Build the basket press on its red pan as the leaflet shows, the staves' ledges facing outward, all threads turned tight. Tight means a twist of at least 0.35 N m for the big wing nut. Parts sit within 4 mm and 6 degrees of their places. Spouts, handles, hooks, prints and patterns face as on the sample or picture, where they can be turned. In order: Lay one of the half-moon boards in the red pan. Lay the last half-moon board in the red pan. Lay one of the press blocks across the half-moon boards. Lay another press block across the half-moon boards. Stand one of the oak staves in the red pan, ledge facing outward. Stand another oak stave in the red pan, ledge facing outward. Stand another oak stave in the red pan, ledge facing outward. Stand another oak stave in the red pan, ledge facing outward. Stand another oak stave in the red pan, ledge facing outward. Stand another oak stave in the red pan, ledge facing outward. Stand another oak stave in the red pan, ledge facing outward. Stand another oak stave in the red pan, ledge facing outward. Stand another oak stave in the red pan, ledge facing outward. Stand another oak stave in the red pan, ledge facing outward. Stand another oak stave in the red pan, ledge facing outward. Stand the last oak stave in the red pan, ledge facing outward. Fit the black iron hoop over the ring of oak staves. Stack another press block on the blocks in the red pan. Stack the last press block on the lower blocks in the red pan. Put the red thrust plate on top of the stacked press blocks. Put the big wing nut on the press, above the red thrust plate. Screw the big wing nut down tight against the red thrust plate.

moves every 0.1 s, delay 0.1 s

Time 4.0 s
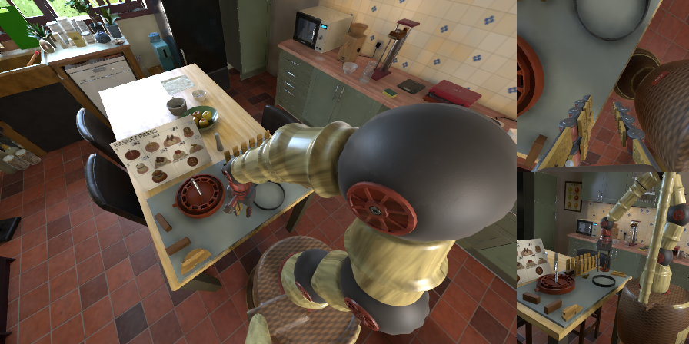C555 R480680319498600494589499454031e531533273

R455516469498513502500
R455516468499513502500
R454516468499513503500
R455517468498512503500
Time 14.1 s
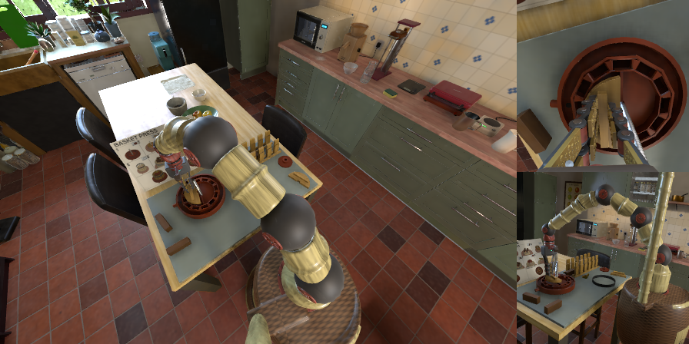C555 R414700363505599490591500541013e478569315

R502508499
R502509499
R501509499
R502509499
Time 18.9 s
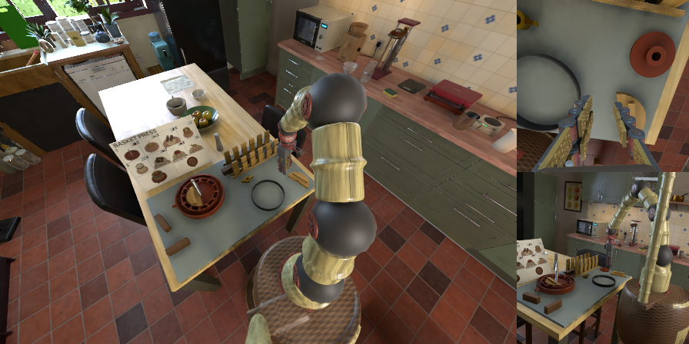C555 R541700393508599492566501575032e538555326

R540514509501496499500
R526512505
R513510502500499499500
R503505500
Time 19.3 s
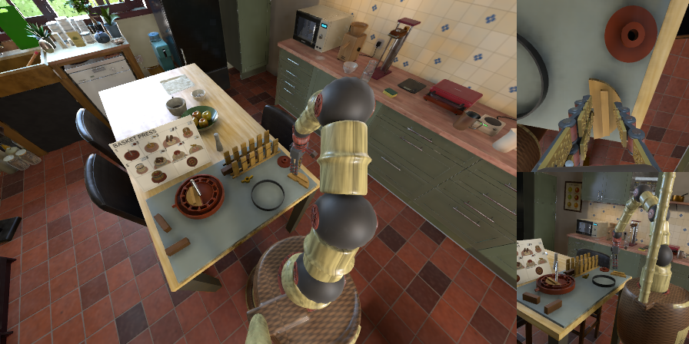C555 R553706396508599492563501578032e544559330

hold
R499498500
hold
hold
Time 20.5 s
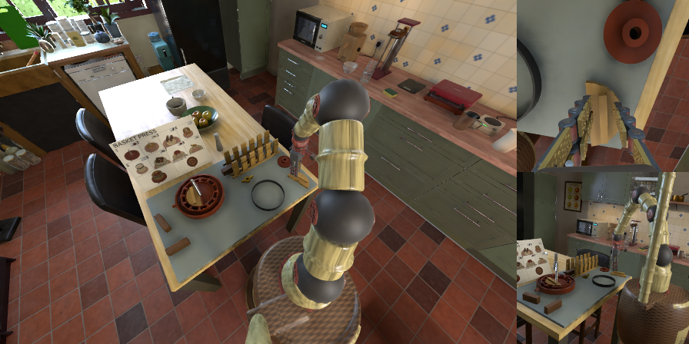C555 R553713396509599493562500579032e544562334

R500509499
R500504499
hold
hold
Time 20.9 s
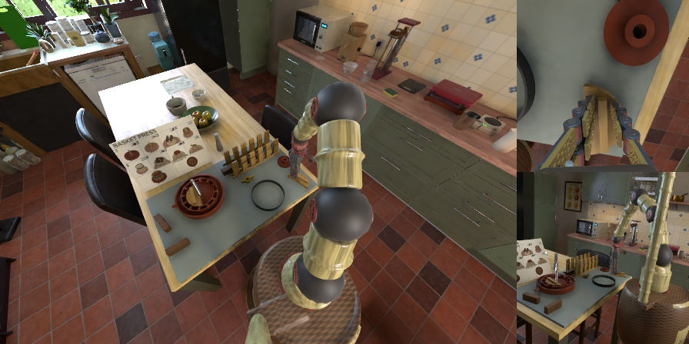C555 R553716396509599493562500579019e544564336

R499498498500500500481
hold
hold
hold
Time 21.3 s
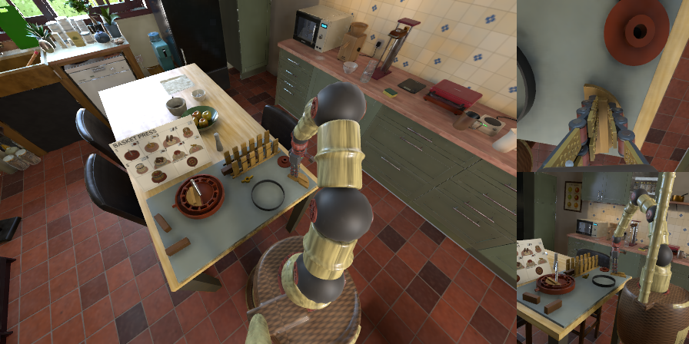C555 R553715396508599493562500579014e544563336

hold
hold
hold
hold
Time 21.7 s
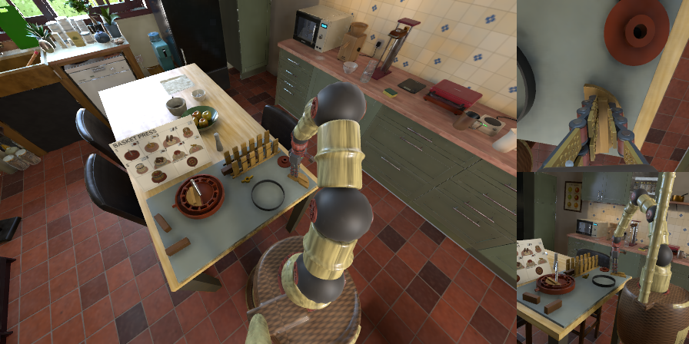C555 R553715396508599493562500579013e544563336

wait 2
R498498499
hold
R499498498
hold
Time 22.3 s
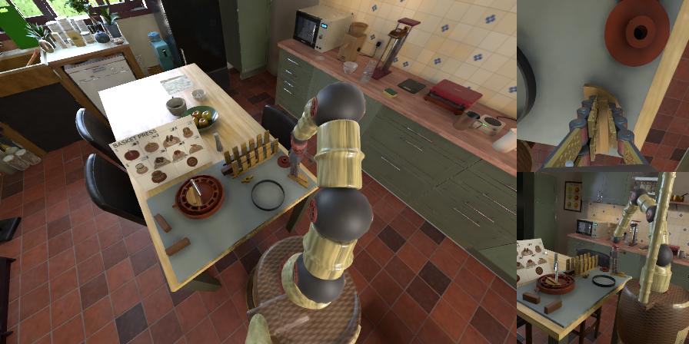C555 R552715396509599493562500579013e544563336

hold
R498490498
R494482498500501500500
R481474496500502500500
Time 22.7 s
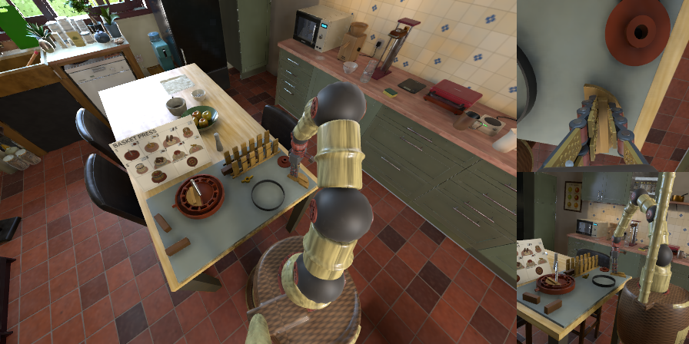C555 R552713395508599493562500579013e543561333

R466472493500504500500
R453475491500505500500
R446482489500505500500
R444489488500506500500
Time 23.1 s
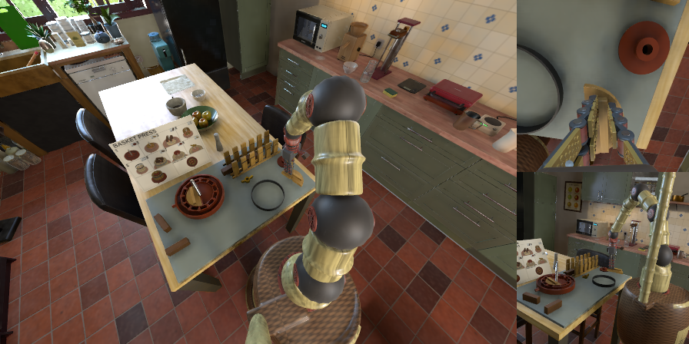C555 R537704393509599493566500575013e535556327

R443491490500506501500
R443493489499506501500
R444493489499506501500
R444493489500506501500
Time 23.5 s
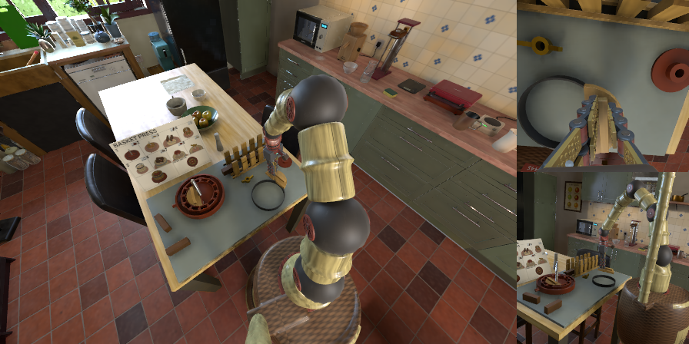C555 R514701388509599492572499569013e524554324

R443493489500506502500
R443493488500507501500
R444494489500507501500
R444494489500506501500
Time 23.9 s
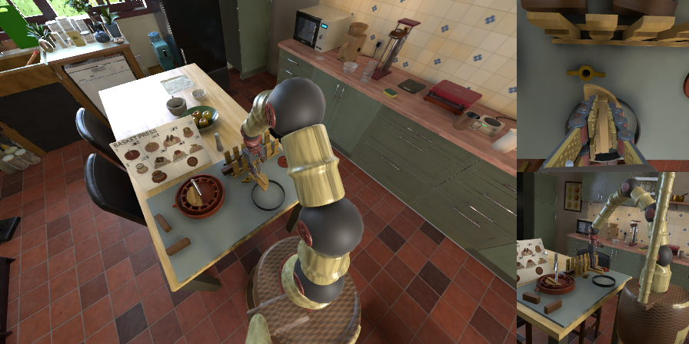C555 R491698384508599492579499562013e514555321

R445494489499506501500
R445493490500506501500
R444493490500506502500
R444494489500506502500
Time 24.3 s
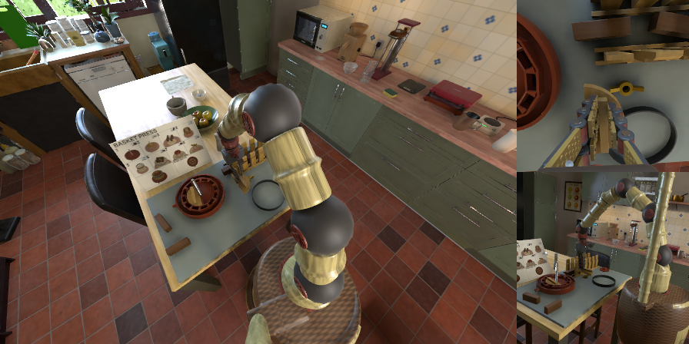C555 R468696380507599491583499555013e504557319

R445494489499507501500
R445495490500507501500
R446496490500506501500
R452500490500505501500
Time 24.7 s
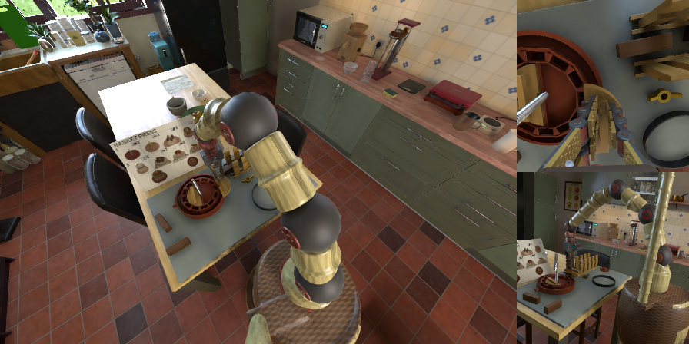C555 R445695375506599491588499547013e493561318

R460503492500504501500
R474506495500503501500
R487507497500502501500
R496504498
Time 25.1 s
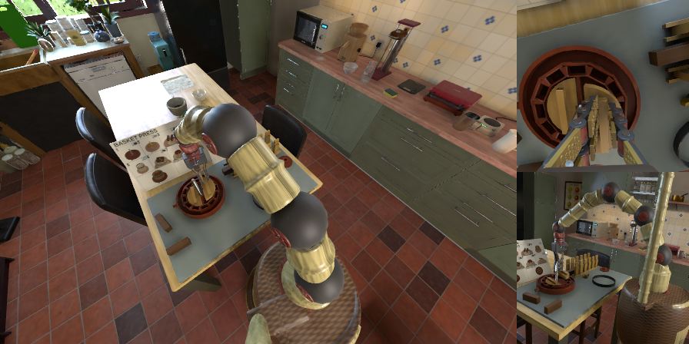C555 R430697373506599490591499542013e486565318

R500500499
hold
hold
hold
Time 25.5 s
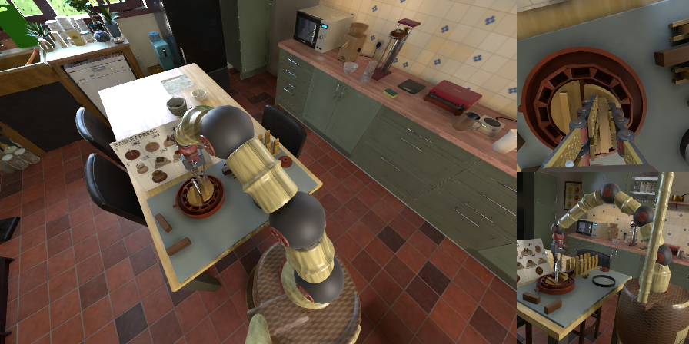C555 R429698372505599490591499542013e486566318

hold
R503498500
hold
R503498500
hold
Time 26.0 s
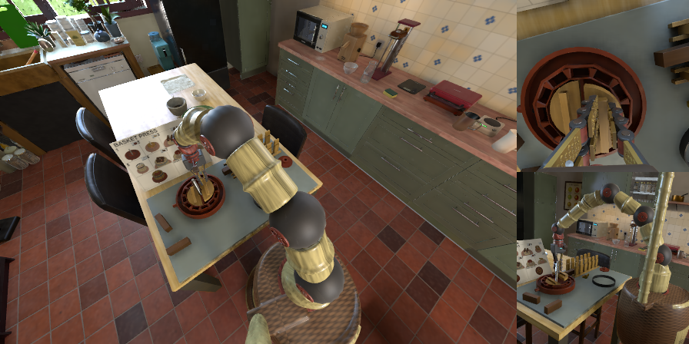C555 R429698373505599490591499542013e486566318

hold
R498501498
R496503497
R497506497
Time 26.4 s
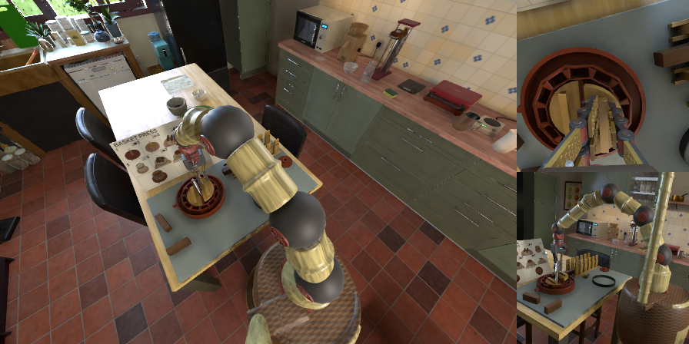C555 R429699372505599490591499542013e485567319

R499507498
R501508499
R501508499
R502509499
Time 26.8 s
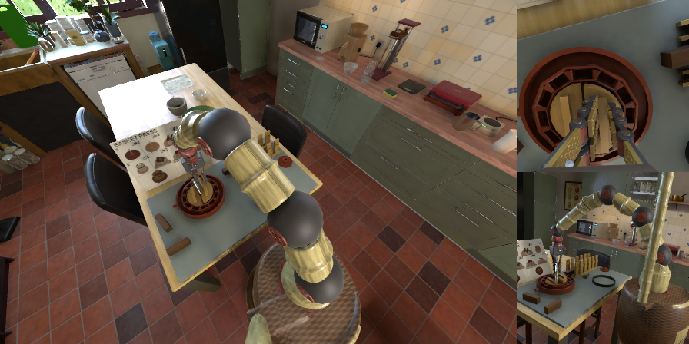C555 R428703372505599490591499542013e484569320

R502509499
R502508499
R501506499
R501503499
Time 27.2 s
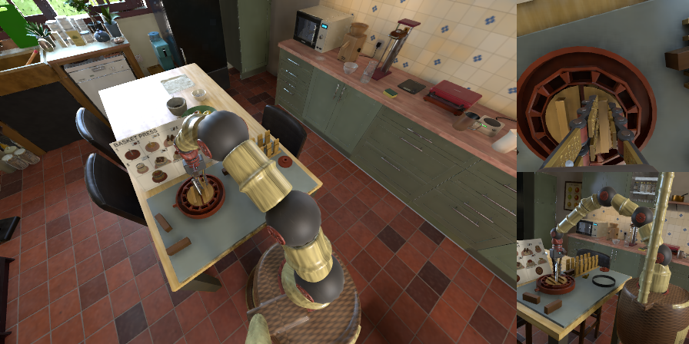C555 R428707372505599490591499542013e483571321

hold
hold
R502499499500500500510
hold
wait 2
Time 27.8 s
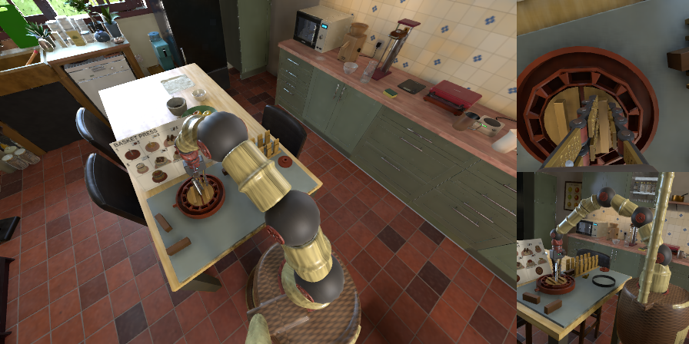C555 R428708372505599490591499542013e482571321

hold
hold
R501496499
R501490499
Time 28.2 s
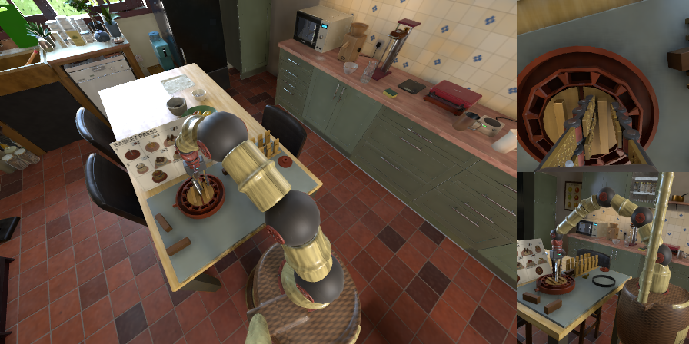C555 R428708372505599490591499542023e482571321

R501482500
R501468500
R501456500500500500523
R501447499
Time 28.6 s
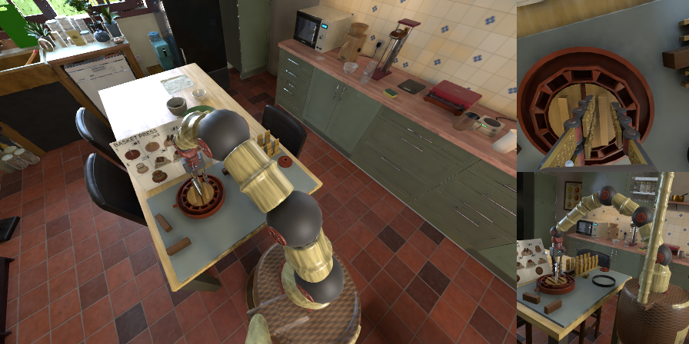C555 R428699372505599490591499542023e486565317

R501445498
R498446495500499500500
R493450489500498500500
R484463477501495500500
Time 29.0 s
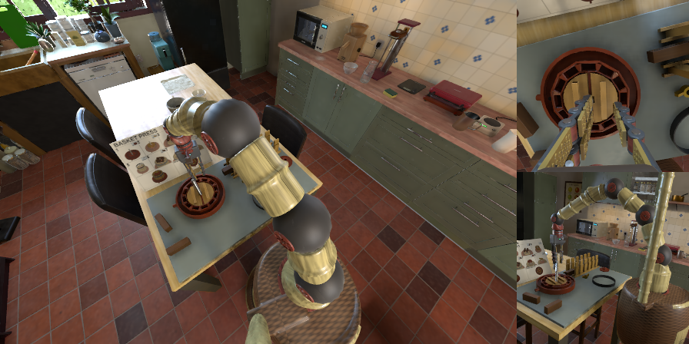C555 R427678371505599491590499543040e490556311

R476477466501493501500
R471495458501492501500
R469505457502491501500
R470514457502491501500
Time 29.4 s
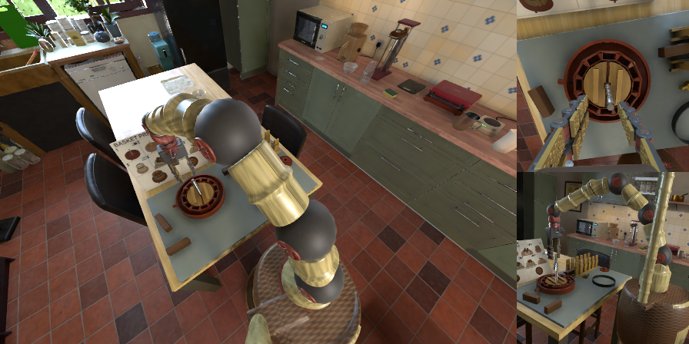C555 R416671357505600493586499551046e487554303

R471516458501491502500
R472519459501491503500
R472520460501491503500
R473523460501492502500
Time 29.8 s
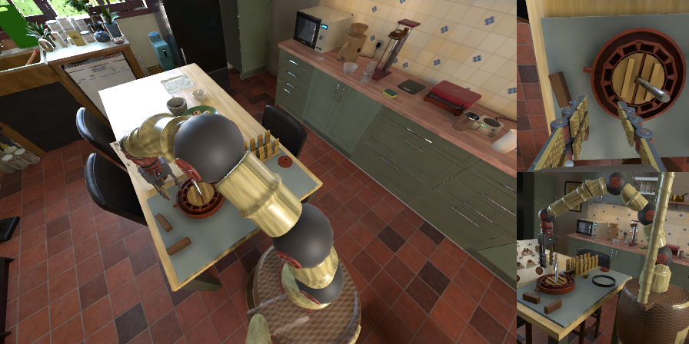C555 R404678340503600497578499562046e480556296

R473525461501492502500
R475530464501492502500
R478533468501493502500
R485534477500495502500
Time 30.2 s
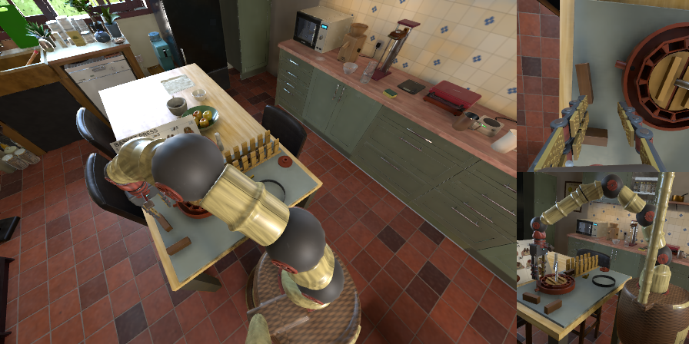C555 R393690325502600499570499571046e471563291

R491532486500497502500
R497524494
R501515497
R502507499
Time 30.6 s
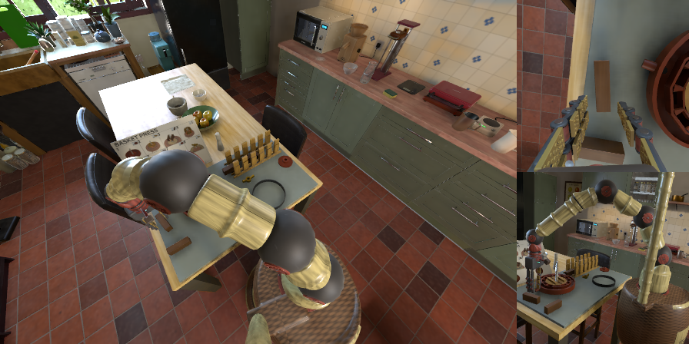C555 R389703320501600499568500574046e467568291

Re493503502
hold
hold
R502503500
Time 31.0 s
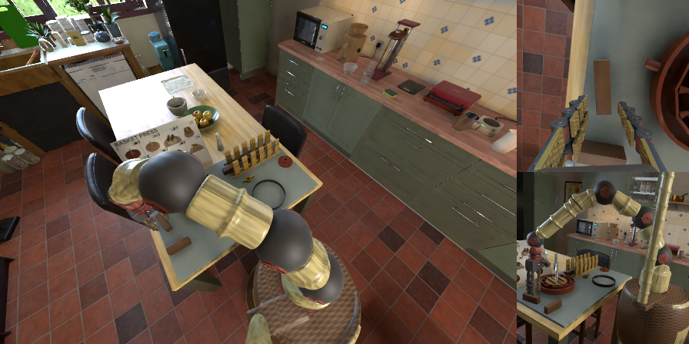C555 R389704320500600499568500574046e466568291

R502509500
R502516500
R501519500500500501487
R502516500
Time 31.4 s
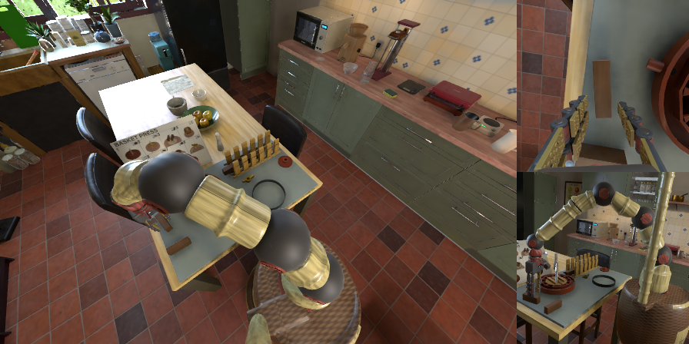C555 R389710320501600499568500574046e463572292

R502510499
R502504499
hold
hold
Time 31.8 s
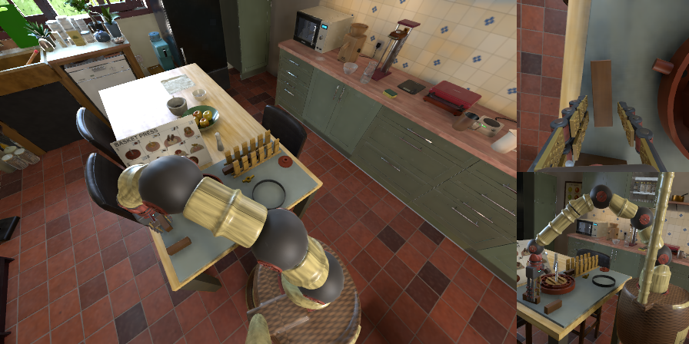C555 R389714320500600499568501574042e463573292

R501498499500500500461
hold
hold
hold
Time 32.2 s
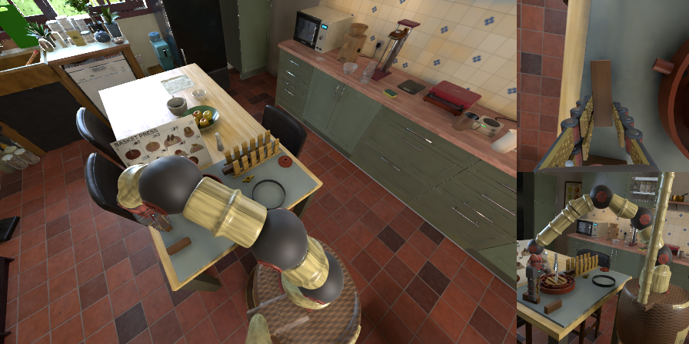C555 R389714320500600499568501574028e462573292

hold
hold
hold
hold
